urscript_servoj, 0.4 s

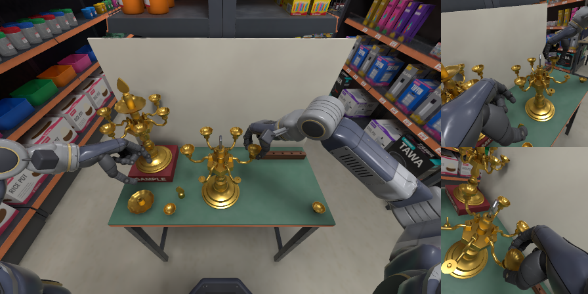R joints 47 69 -68 110 63 -79 26, 483 -105 260, 0 11 -99, 87 49 6, 31, tips 15 22 125, 24 67 125, 6 69 125, -10 41 65, -21 39 58. L joints 90 64 -70 117 103 -71 5, 386 212 292, -6 -52 -85, -90 40 -18, 32, tips 15 -14 124, 15 -79 125, 6 -43 74, -10 -40 66, -21 -39 59. Torso joints 592. Base. Head 0 47. Camera 113 1 673, 68 0 -73, 0 -100 0
servoj([0.8234, 1.2005, -1.1792, 1.9275, 1.1009, -1.3734, 0.4504]) # right
rq_move(173) # right
set_thumb([0.015, 0.022, 0.125]) # right
set_index([0.024, 0.067, 0.125]) # right
set_middle([0.006, 0.069, 0.125]) # right
set_ring([-0.010, 0.041, 0.065]) # right
set_little([-0.021, 0.039, 0.058]) # right
servoj([1.5779, 1.1140, -1.2260, 2.0505, 1.8045, -1.2421, 0.0809]) # left
rq_move(170) # left
set_thumb([0.015, -0.014, 0.124]) # left
set_index([0.015, -0.079, 0.125]) # left
set_middle([0.006, -0.043, 0.074]) # left
set_ring([-0.010, -0.040, 0.066]) # left
set_little([-0.021, -0.039, 0.059]) # left
set_torso([0.592])
set_base([0.000, 0.000, 0.0000])
set_head([-0.0012, 0.8187])

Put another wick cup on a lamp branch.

servoj([0.8284, 1.1801, -1.1966, 1.9284, 1.0803, -1.3609, 0.4444]) # right
rq_move(180) # right
set_thumb([0.015, 0.024, 0.124]) # right
set_index([0.024, 0.066, 0.125]) # right
set_middle([0.006, 0.068, 0.125]) # right
set_ring([-0.010, 0.041, 0.064]) # right
set_little([-0.021, 0.040, 0.058]) # right
